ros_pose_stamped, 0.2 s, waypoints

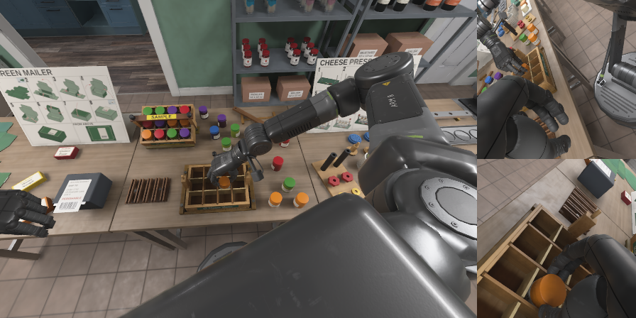R 341 -119 881, 1 3 -100, 32 95 3, 34, tips 15 21 124, 24 71 126, 7 70 125, -11 43 56, -22 42 51. L 334 320 1047, 0 0 -100, 33 94 -1, 10, tips 15 -34 125, 24 -60 125, 6 -59 125, -10 -40 66, -21 -39 59. Base. Head -27 56. Camera 55 -31 1459, 50 -25 -83, -45 -89 0
right_pose: {position: {x: 0.3411, y: -0.1194, z: 0.8806}, orientation: {x: 0.163, y: 0.987, z: 0.014, w: 0.001}}
right_gripper: {position: 0.0341}
right_thumb: {thumb_x: 0.0148, thumb_y: 0.0212, thumb_z: 0.1242}
right_index: {index_x: 0.0240, index_y: 0.0705, index_z: 0.1257}
right_middle: {middle_x: 0.0066, middle_y: 0.0701, middle_z: 0.1252}
right_ring: {ring_x: -0.0105, ring_y: 0.0433, ring_z: 0.0556}
right_little: {little_x: -0.0219, little_y: 0.0419, little_z: 0.0509}
left_pose: {position: {x: 0.3337, y: 0.3199, z: 1.0475}, orientation: {x: -0.169, y: -0.986, z: 0.003, w: 0.000}}
left_gripper: {position: 0.0104}
left_thumb: {thumb_x: 0.0150, thumb_y: -0.0338, thumb_z: 0.1246}
left_index: {index_x: 0.0240, index_y: -0.0595, index_z: 0.1250}
left_middle: {middle_x: 0.0061, middle_y: -0.0590, middle_z: 0.1253}
left_ring: {ring_x: -0.0099, ring_y: -0.0404, ring_z: 0.0659}
left_little: {little_x: -0.0215, little_y: -0.0392, little_z: 0.0594}
base: {forward: 0.0000, left: 0.0000, turn_left: 0.000}
head: {pan: -0.472, tilt: 0.977}

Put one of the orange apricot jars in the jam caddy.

right_pose: {position: {x: 0.3406, y: -0.1212, z: 0.8808}, orientation: {x: 0.163, y: 0.987, z: 0.014, w: 0.001}}
right_gripper: {position: 0.0191}
right_thumb: {thumb_x: 0.0161, thumb_y: 0.0379, thumb_z: 0.1204}
right_index: {index_x: 0.0227, index_y: 0.0608, index_z: 0.1236}
right_middle: {middle_x: 0.0064, middle_y: 0.0632, middle_z: 0.1231}
right_ring: {ring_x: -0.0108, ring_y: 0.0437, ring_z: 0.0553}
right_little: {little_x: -0.0214, little_y: 0.0418, little_z: 0.0510}
left_pose: {position: {x: 0.3335, y: 0.3198, z: 1.0475}, orientation: {x: -0.169, y: -0.986, z: 0.002, w: 0.000}}
left_gripper: {position: 0.0103}
left_thumb: {thumb_x: 0.0150, thumb_y: -0.0347, thumb_z: 0.1245}
left_middle: {middle_x: 0.0061, middle_y: -0.0589, middle_z: 0.1253}
left_little: {little_x: -0.0213, little_y: -0.0392, little_z: 0.0593}
base: {forward: 0.0001, left: 0.0000, turn_left: 0.000}
